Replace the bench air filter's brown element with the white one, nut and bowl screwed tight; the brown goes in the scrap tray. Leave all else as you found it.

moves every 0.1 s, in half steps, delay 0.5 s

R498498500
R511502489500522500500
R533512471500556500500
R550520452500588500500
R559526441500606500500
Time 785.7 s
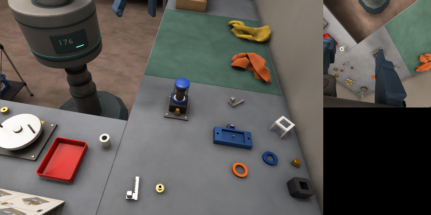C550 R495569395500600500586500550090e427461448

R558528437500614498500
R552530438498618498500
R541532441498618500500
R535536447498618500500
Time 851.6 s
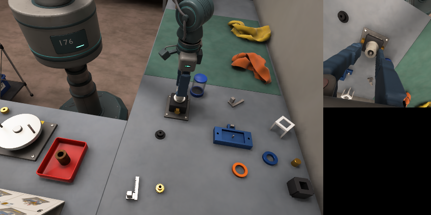C550 R522618375500600500500500600040e459498423

R459568440507436507500
R475570466503446506500
R486564481501456506500
R491550489502466504500
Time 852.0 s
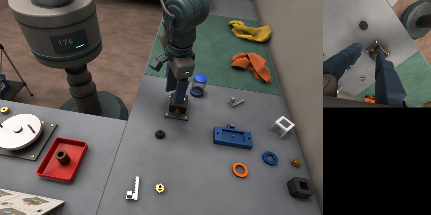C550 R510614356496600507454492589040e454506410

R494538495502474502500
R496520498500484502500
R498506502
R498498502
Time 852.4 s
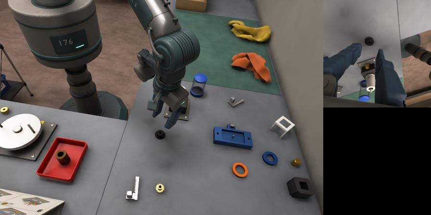C550 R503628345488599510423485561040e455522403

hold
hold
R500512500500502500490
R504528500
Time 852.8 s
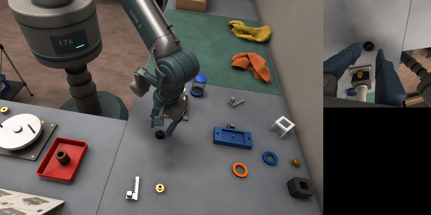C550 R502635343484598509414482548040e457527402

R504538502
R502536502
R500528500
R502518498
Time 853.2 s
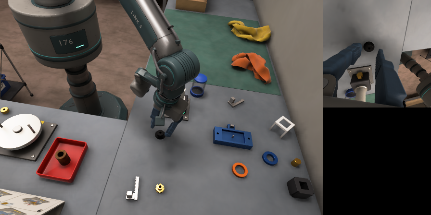C550 R503636343484598508414482548040e457528402

hold
R498500502
R498496502
hold
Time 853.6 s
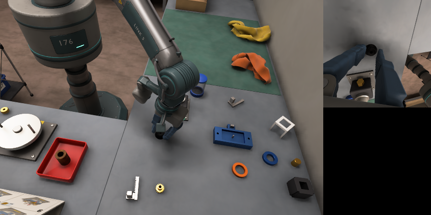C550 R503644343484598509414482549030e458535401

R498498502500500498487
hold
hold
hold
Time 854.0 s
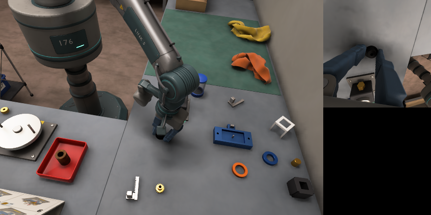C550 R504645343484598509414482549030e458536401

hold
hold
R498474502
R498448502498498500500
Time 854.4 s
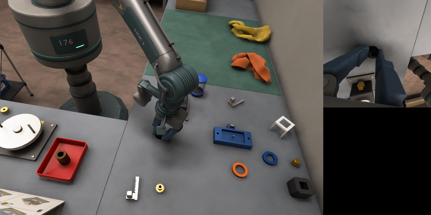C550 R504645343485598509414483549022e458536401

R498412502498494500500
R499392508500490500500
R508378521502484500500
R517382540502482502500
R530406567500480502500
R541438586500482500500
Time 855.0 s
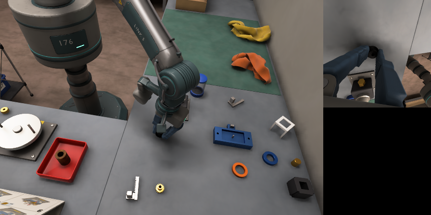C550 R504639343485599508414483548022e457528402

R544470594502482500500
R543492586502484500500
R536506571502488500500
R527510557500490500500
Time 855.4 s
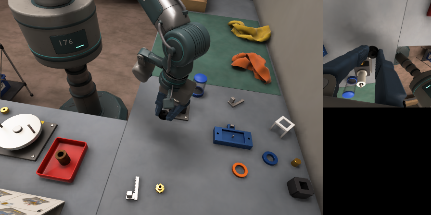C550 R507616348484599506409483538022e457512410

R515512537
R508514523500496500500
R501510510
hold
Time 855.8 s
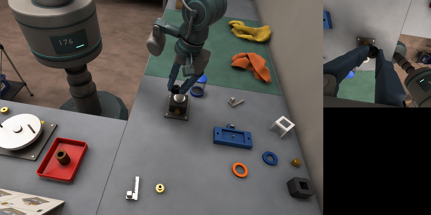C550 R517611366483598504405483527022e462506419

hold
hold
R498502498500470498500
R499508494500440498500
